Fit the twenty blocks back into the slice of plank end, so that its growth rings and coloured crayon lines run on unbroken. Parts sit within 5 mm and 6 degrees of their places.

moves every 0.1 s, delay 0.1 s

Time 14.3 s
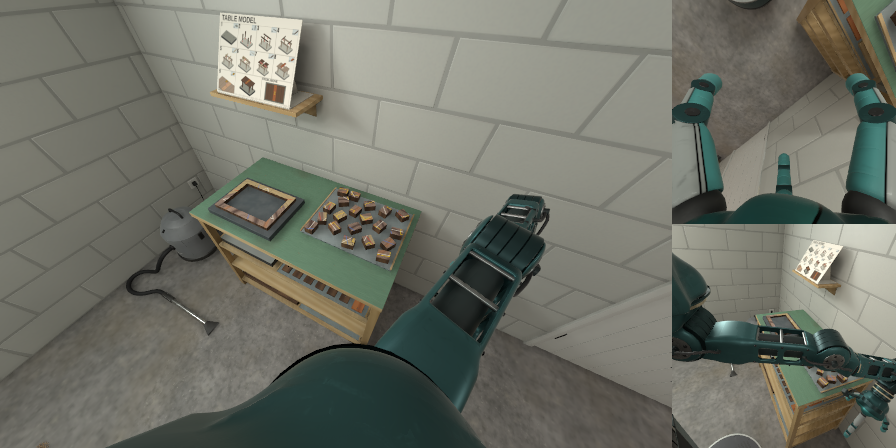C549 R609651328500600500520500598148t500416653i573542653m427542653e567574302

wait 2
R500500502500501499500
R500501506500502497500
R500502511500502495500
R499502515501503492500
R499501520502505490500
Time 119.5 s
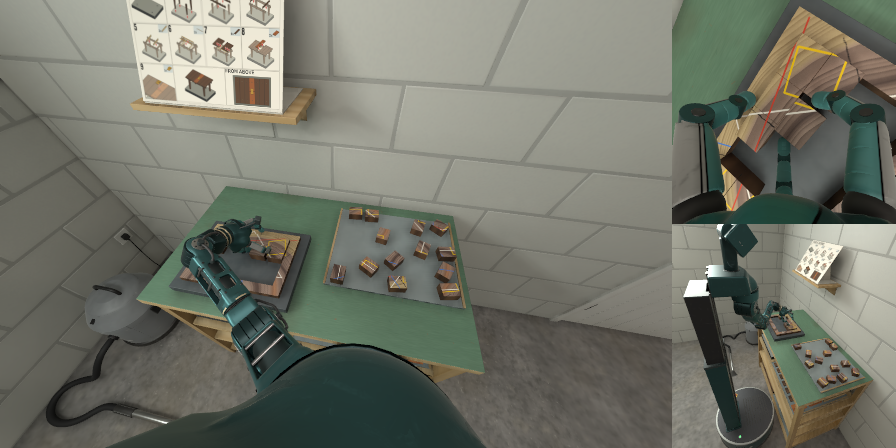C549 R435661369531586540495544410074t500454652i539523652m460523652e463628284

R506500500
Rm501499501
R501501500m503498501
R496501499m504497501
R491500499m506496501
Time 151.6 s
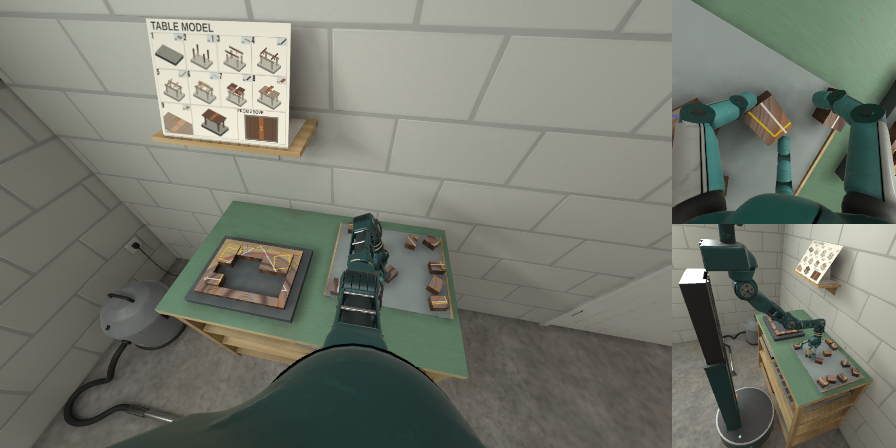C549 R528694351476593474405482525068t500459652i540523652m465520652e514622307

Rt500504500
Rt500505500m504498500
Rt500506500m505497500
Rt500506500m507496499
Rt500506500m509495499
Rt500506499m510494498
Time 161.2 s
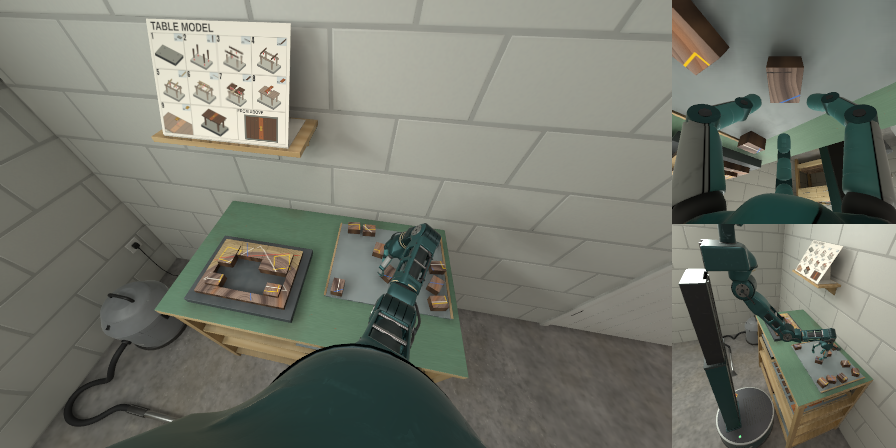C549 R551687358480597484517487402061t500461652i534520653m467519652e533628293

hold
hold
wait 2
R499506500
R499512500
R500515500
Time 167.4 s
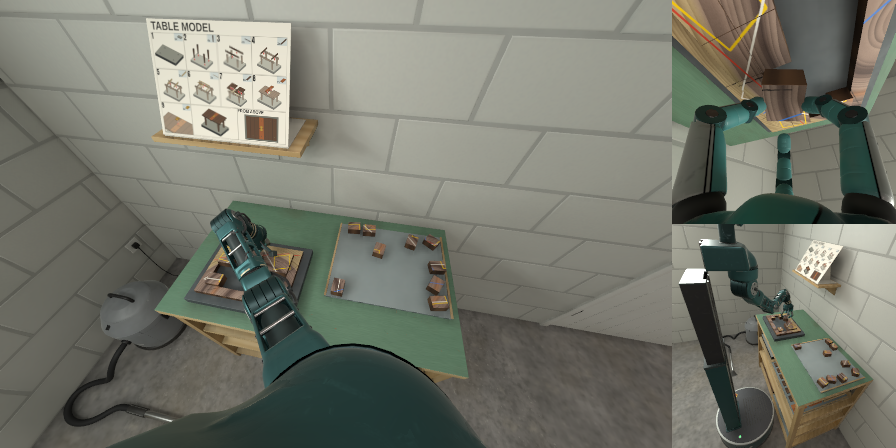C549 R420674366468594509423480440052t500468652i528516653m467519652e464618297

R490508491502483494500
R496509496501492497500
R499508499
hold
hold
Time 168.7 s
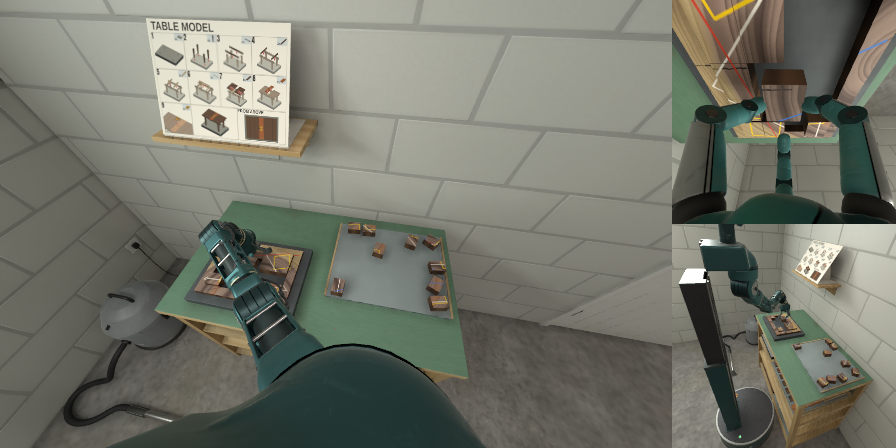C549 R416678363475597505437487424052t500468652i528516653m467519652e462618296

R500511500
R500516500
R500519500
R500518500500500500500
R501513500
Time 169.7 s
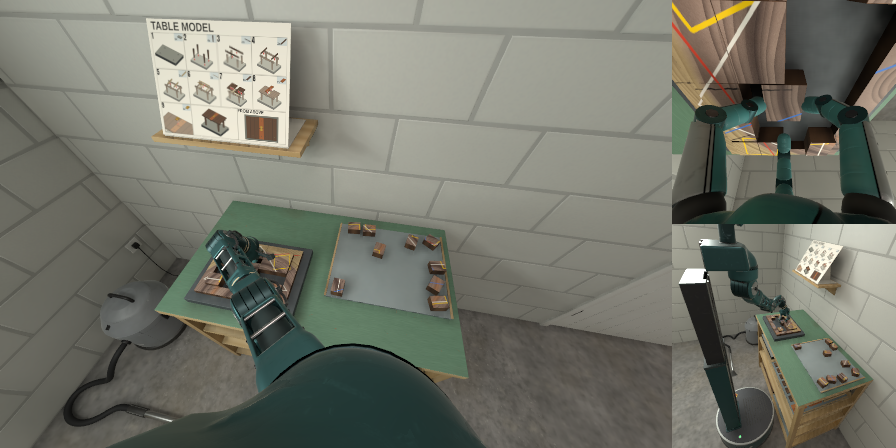C549 R417689362475597504437487423052t500468652i528516653m467519652e461616297

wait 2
Rt500495500i506504500
Rt500492500i509505500
Rt500489500i509505500
Rt500494500i507504500
Rt500500501i501500500
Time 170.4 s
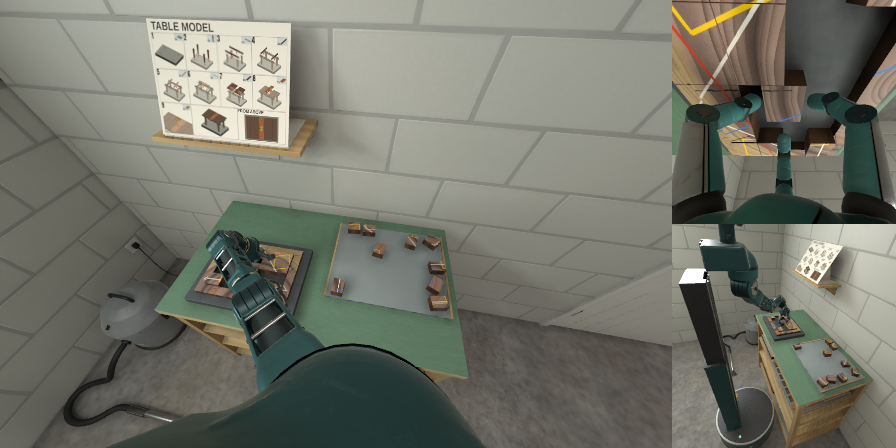C549 R417689362475597504437487423064t500459652i536521653m467519652e461616297

Rt500504501i497499500
R500500501t500507500
Rt500503500
Rt500499500
Rt500497500
hold
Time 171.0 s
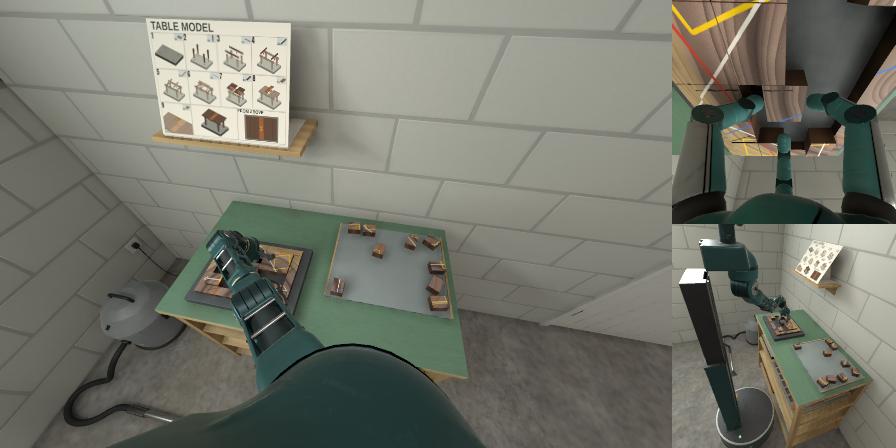C549 R417689362475597504437487423060t500462653i534520653m467519652e461616297

hold
R499497498510500498500
R498495496520501496500
R497494494522501496500t500499500
R497494496519501497500
R500497504511500499500
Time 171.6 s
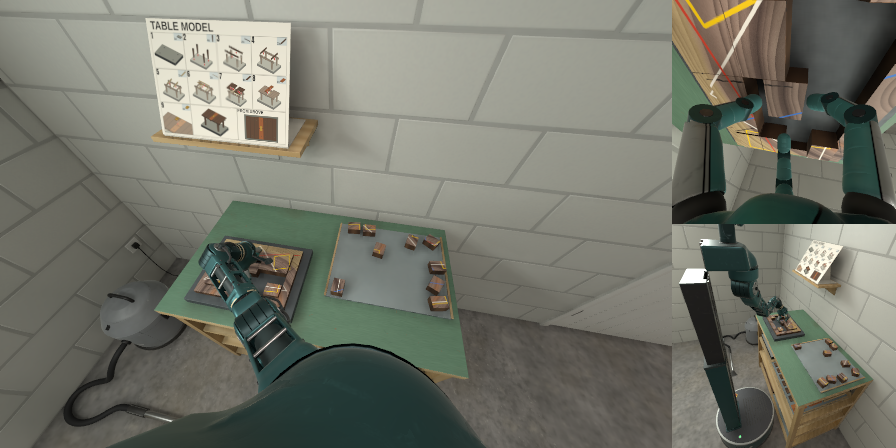C549 R416687362480594527436508423061t500461653i534520653m467519652e463627285

R503500512505500500500
R505500516
R504500513
R503499509
R502500505
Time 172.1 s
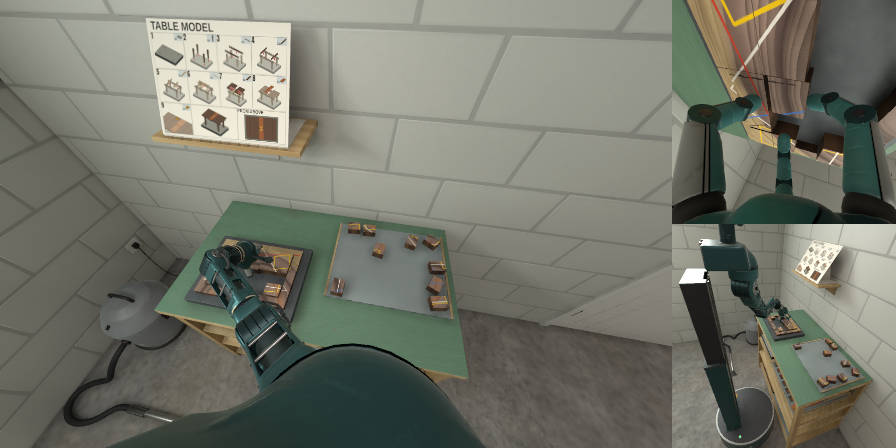C549 R417686367480592534436514424061t500461653i534520653m467519652e463625287

hold
hold
R498500496i498499500
R496500491i497498499
R497500491
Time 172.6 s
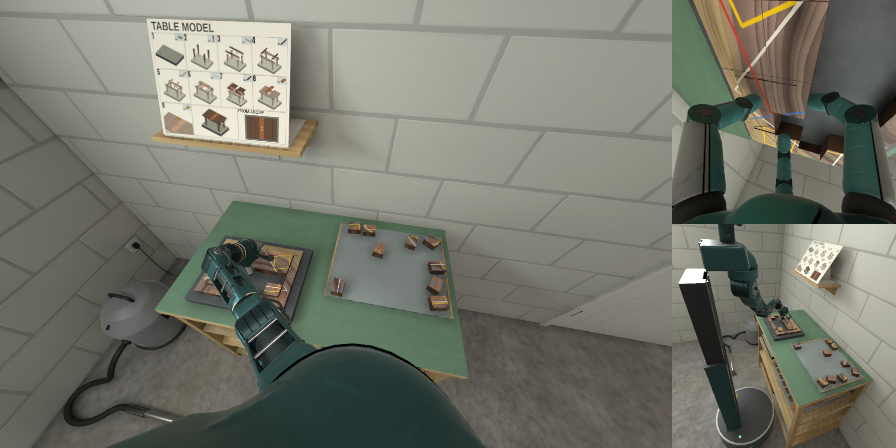C549 R417686367480592534436514424061t500461653i534519653m467519652e463626287

Ri500500499
R500500499i501501500
hold
R500499501t500497500i504502501m497502501
R500494500t500493500i507504501m493504501
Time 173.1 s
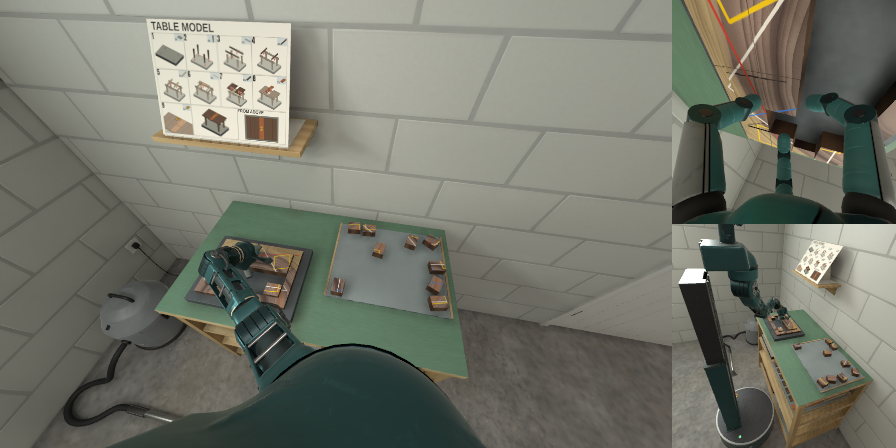C549 R417686365480592534436514424061t500461653i533519652m466520652e463626286

R500487500m494504500
R504481502499501499500
R509479505499501498500
R520485511499502497500
R531493516498503495500
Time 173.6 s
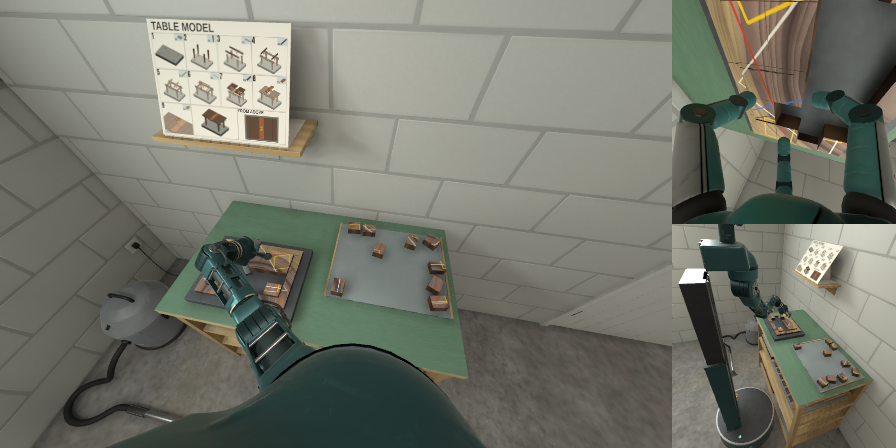C549 R420678368483593533436515425075t500454653i539523653m460523652e464627287

R545498522497504493500
R553498526496505492500
R560498527496506492500
R562497526497506492500
R563496524497506493500
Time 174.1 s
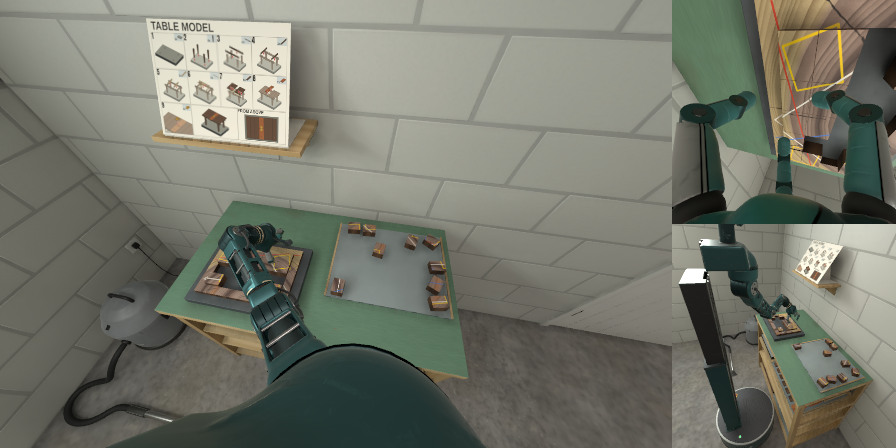C549 R448677380498596528431519430075t500454653i539523653m460523652e472625295

R563495523498505493500
R564494522498505493500
R564495520498505494500
R564493519499504495500
R565492518499504495500
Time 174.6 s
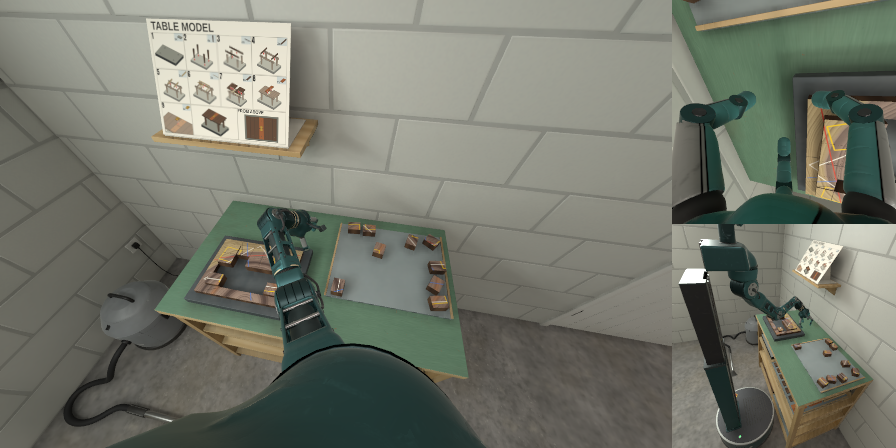C549 R477675390509597524428523435075t500454653i539523653m460523652e484623303

R565491517500504495500
R565491516500504495500
R565491514501503495500
R566489513502502496500
R566490511502502496500
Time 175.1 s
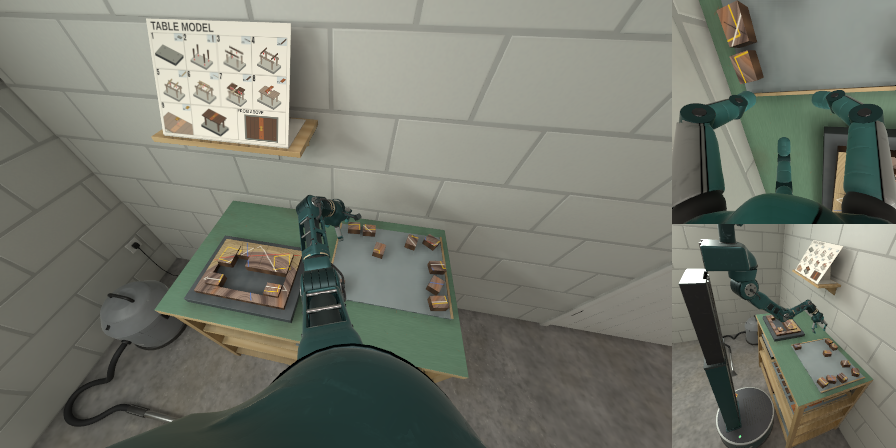C549 R511670398518596523426529439075t500454653i539523653m460523652e497620308

R566489510502502496500
R565488508503501496500
R565486507504501496500
R566486506505501496500
R566486505506500496500
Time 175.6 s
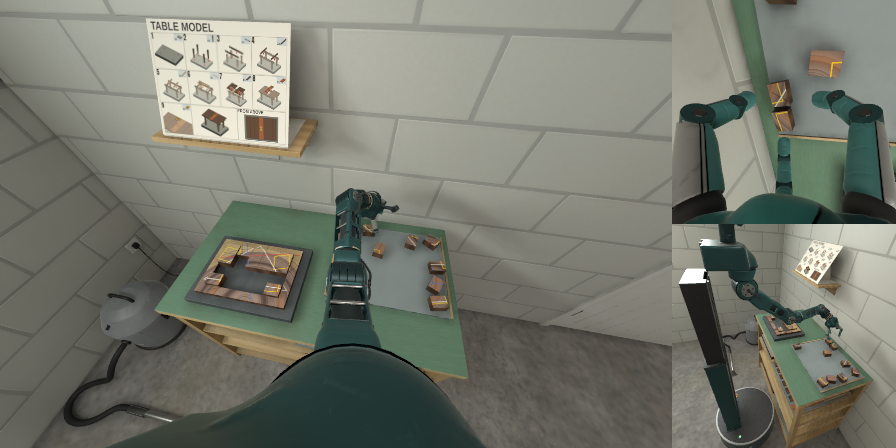C549 R548663403525593528427537443075t500454653i539523653m460523652e512617311

R566485503506500495500
R565484500507500495500
R565482498507500495500
R565481497508499495500
R564480495509499494500
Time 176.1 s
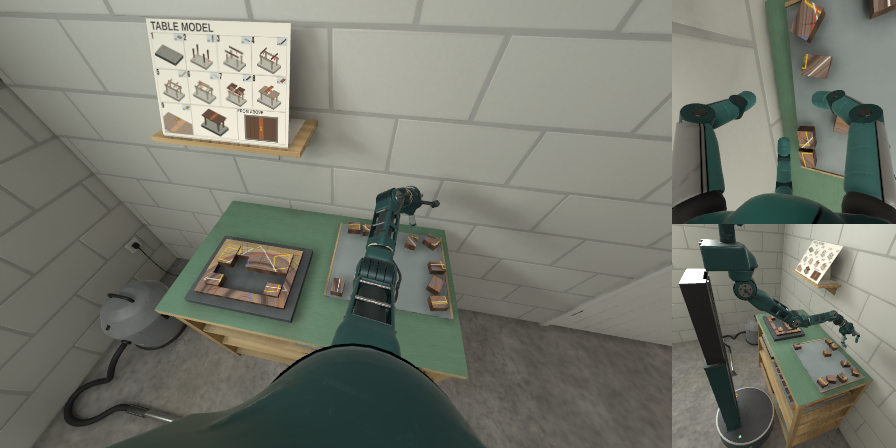C549 R579656403532587537430548447075t500454653i539523653m460523652e528613310

R561481493509499494500
R553482492508499495500
R543484493507499496500
R529489494505500497500
R517492496503500497500
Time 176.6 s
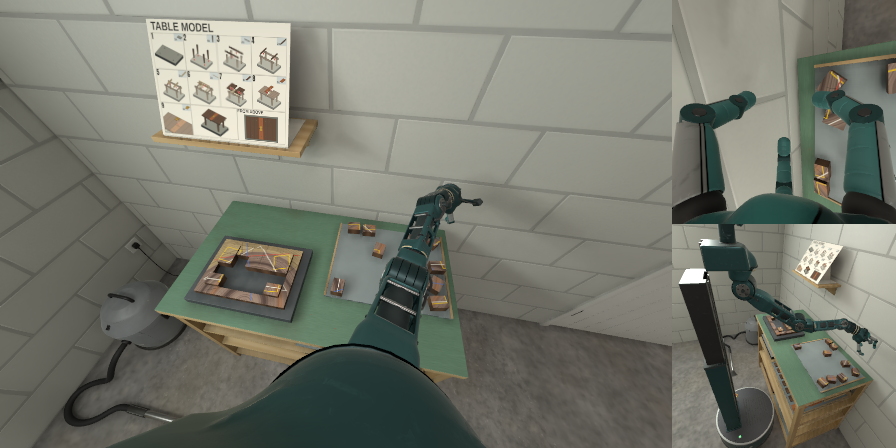C549 R606647400538579549436560453075t500454653i539523653m460523652e540611306

R507496498
R502499499501500499500
R500500500
hold
R500500500
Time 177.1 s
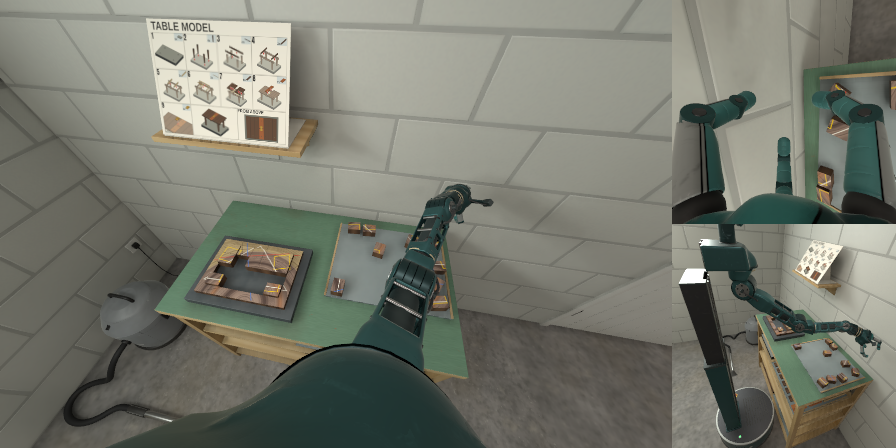C549 R609645400540577550437563454075t500454653i539523653m460523652e541611306

R500504500e500503500
R500510500e500509500
R500516500e500517500
R500522500e500522500
R500528500e500523500
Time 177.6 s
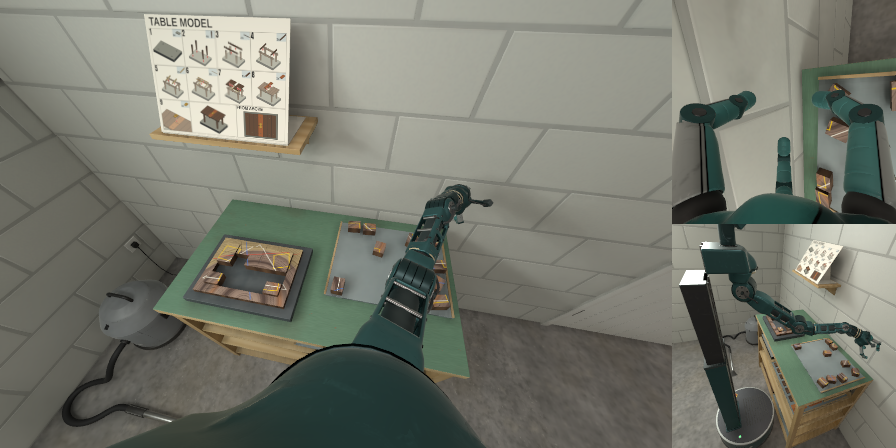C549 R609645400540577550437563454075t500454653i539523653m460523652e541611306

R500528500e500522500
R500524500e500521500
R500521500e500521500
R500521500e500521500
R500521500e500521500
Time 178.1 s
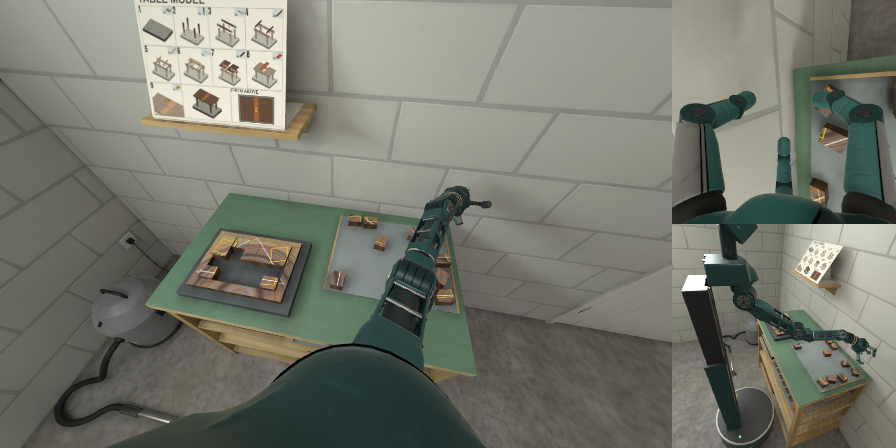C549 R609647399539577550437563454075t500454653i539523653m460523652e541612306

R500520500e500521500
R500520500e500521500
R500521500e500521500
R500522500e500521500
R500521500e500521500
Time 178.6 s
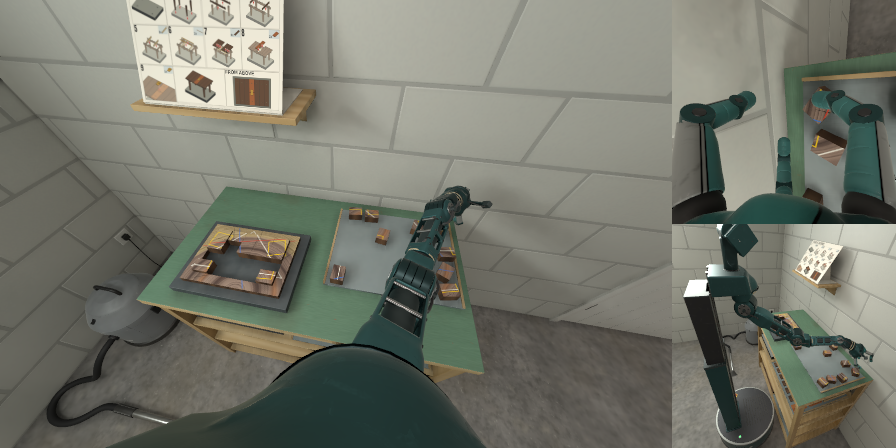C549 R609647399539577550437563454075t500454653i539523653m460523652e541612306

R500520500e500521500
R500518500e500521500
R499513500e500520500
Re500513500
R500501500
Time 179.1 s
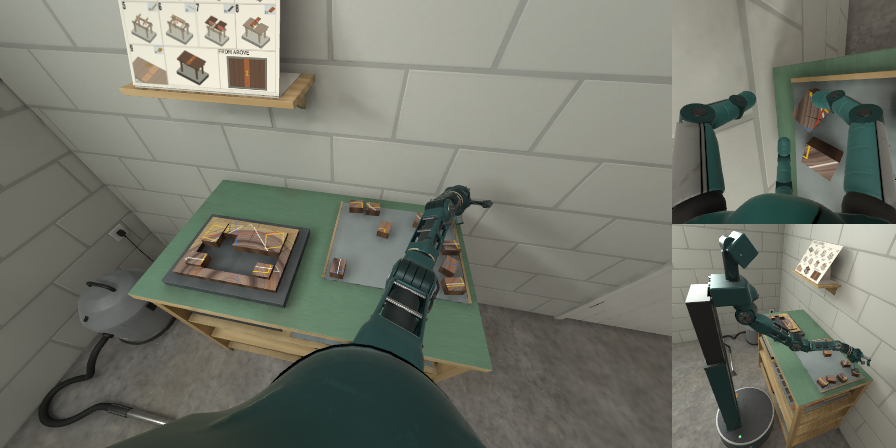C549 R609645399539577550437563454075t500454653i539523653m460523652e541611306

hold
hold
hold
R500507500
R499513500
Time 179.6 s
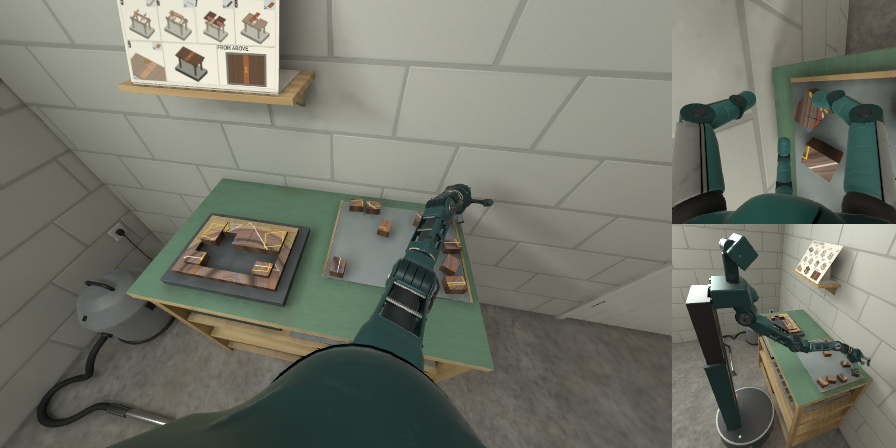C549 R609646400540577550437563454075t500454653i539523653m460523652e541611306

R499513500
R500508500
hold
R500501500
hold
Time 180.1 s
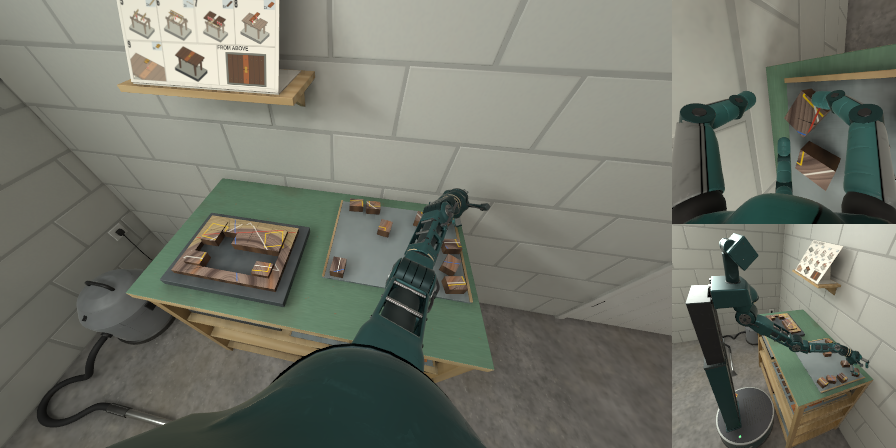C549 R609650399540577550437563454075t500454653i539523653m460523652e541610306

hold
hold
R500506500
R500513500
R500516500
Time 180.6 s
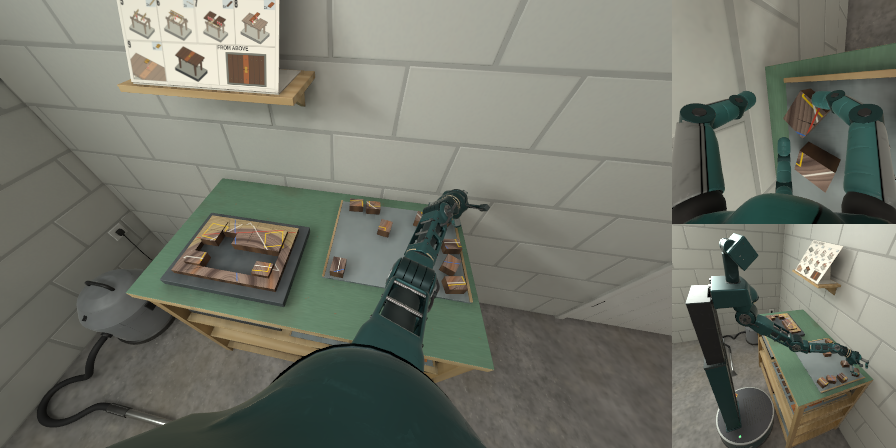C549 R609652400540577550437563454075t500454653i539523653m460523652e541610306

R500514500
R499510500
R499505500
hold
R500500500500500501500
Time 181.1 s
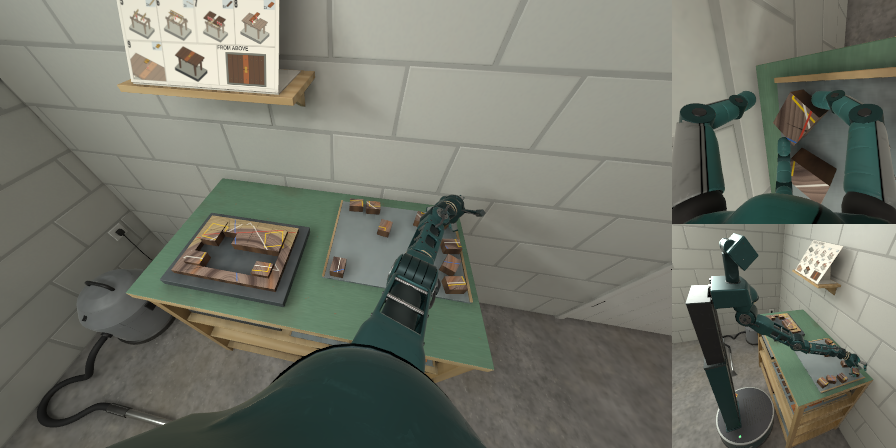C549 R609657400540577550437563454075t500454653i539523653m460523652e542608307

hold
hold
Ri494497500m506496500
hold
R500500500
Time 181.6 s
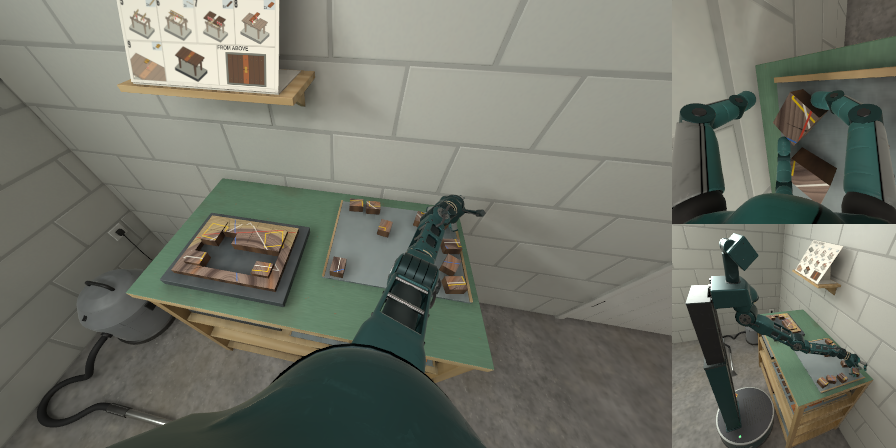C549 R609657400539577550436562454070t500454653i536521653m464521652e542608307

Rm503498500
Ri495497499m504497500
Ri494496498m506496500
Ri492495498m508496500
Ri491495498m509495499
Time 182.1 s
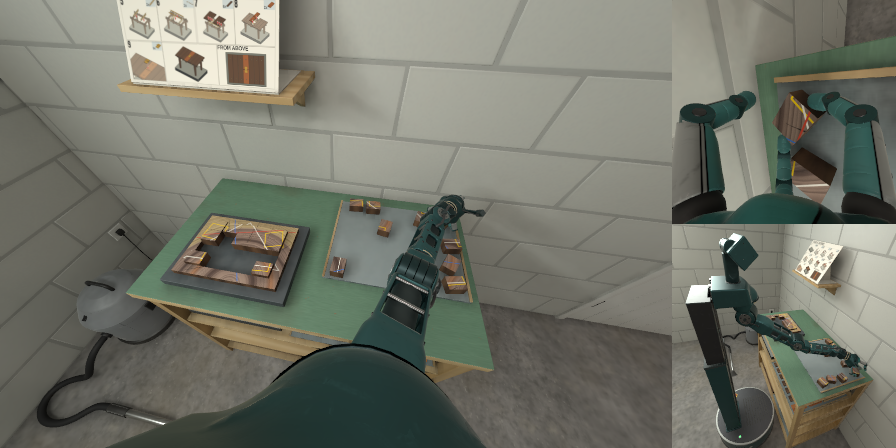C549 R609657400539577550436562454067t500454653i535520653m465520654e542608307

Ri491495498m510494498
Ri490494497m510494497
hold
hold
R500493500
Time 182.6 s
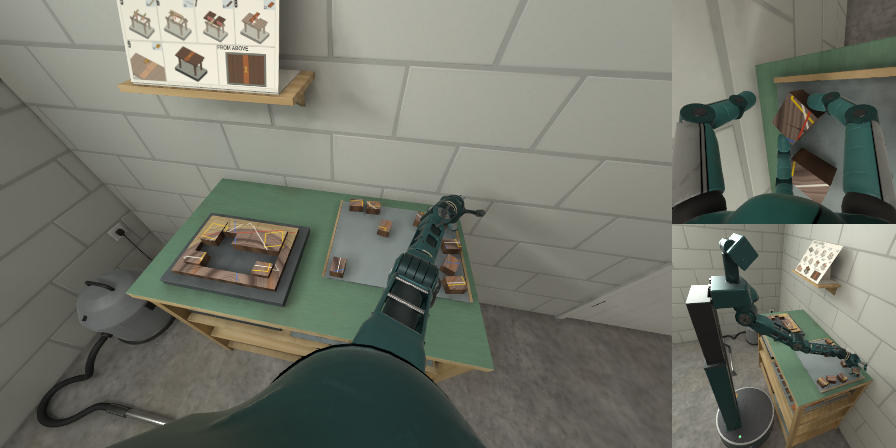C549 R609657400539577550436562454067t500454653i535520652m466520653e542608307

R500484500
R500475500
R499470500500501500500
R497467500500505499500
R493466500499509500500
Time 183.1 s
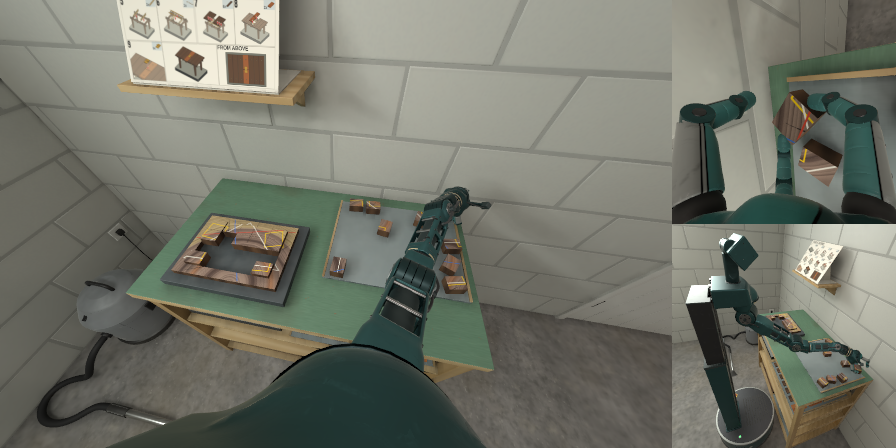C549 R608643400541577549435562457067t500454653i535520652m466520653e540611306

R485468494497517500500
R476470486496524501500
R465479473496531501500
R457487462497536501500
R451497455499538499500
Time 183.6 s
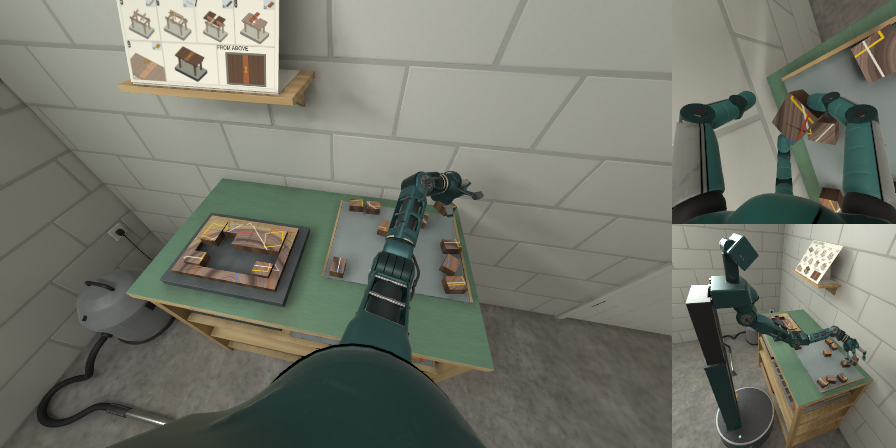C549 R595632389555580524421559484067t500454653i535520652m466520653e528611311

R450502453501537498500
R450512452502534497500
R452518454502531497500
R459525459501525497500
R467527467500519498500
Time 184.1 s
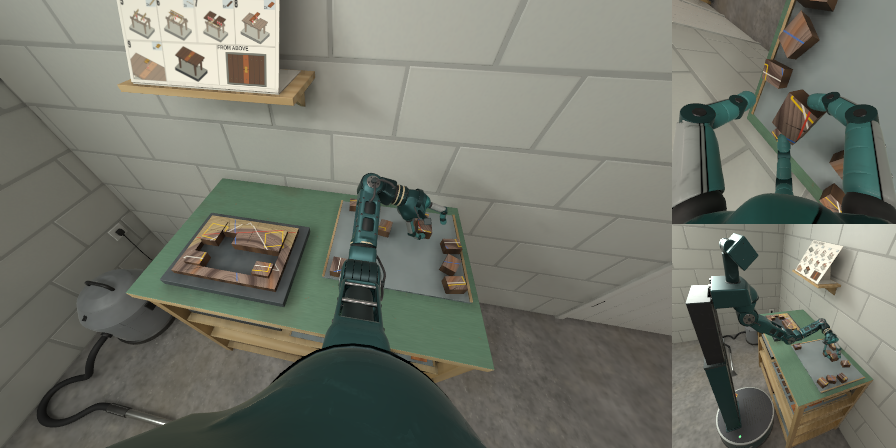C549 R572638366564577495427562530067t500454653i535520652m466520653e513618310

R477527476499512500500
R485523485499508501500
R493518492
R498511497
R500506499
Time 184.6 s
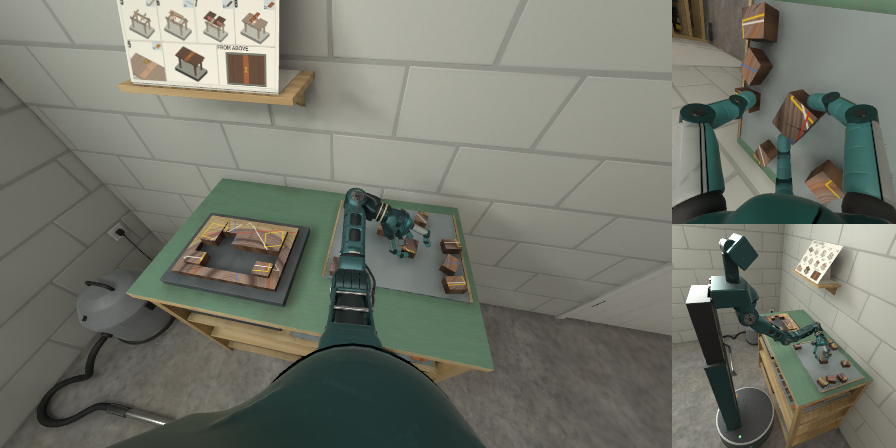C549 R564649358562577486432562539067t500454653i535520652m466520653e510622307

hold
hold
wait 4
R501502501
R501504501499500499500
R501507501
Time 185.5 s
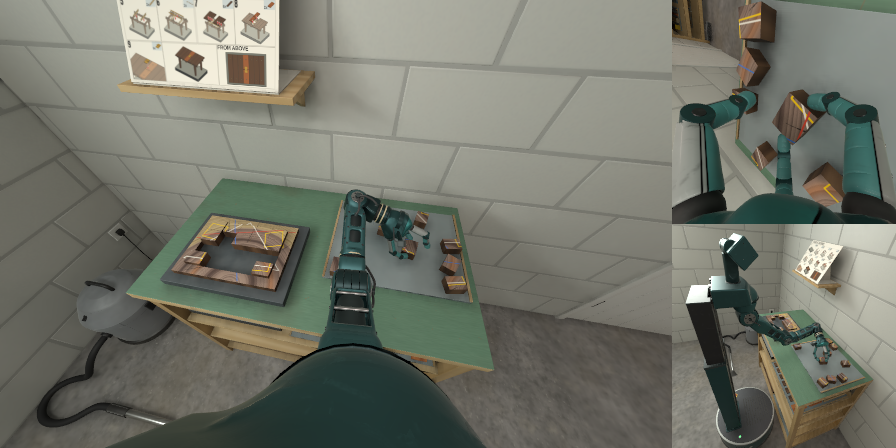C549 R565650358562577486432562538067t500454653i535520652m466520653e510621308

R500510500
R500512500
R500512500
R500509500
R500506500
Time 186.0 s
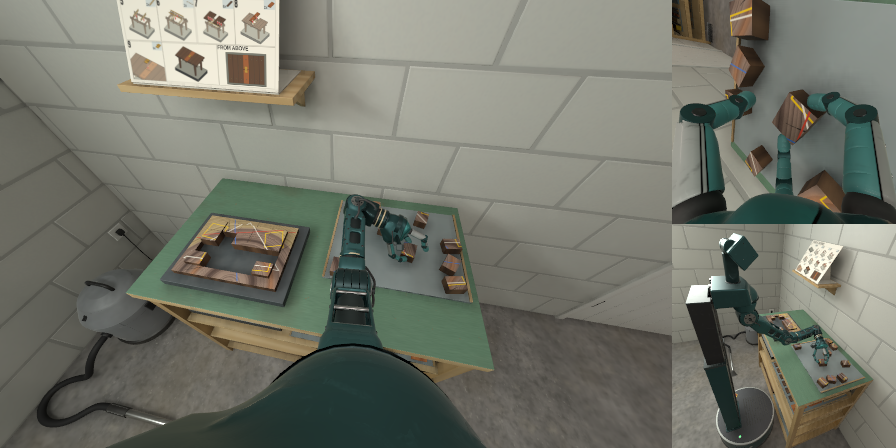C549 R565655358563576485432563538067t500454653i535520652m466520653e510621308

R500504500
hold
R500501500
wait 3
Ri512507500m488507500
hold
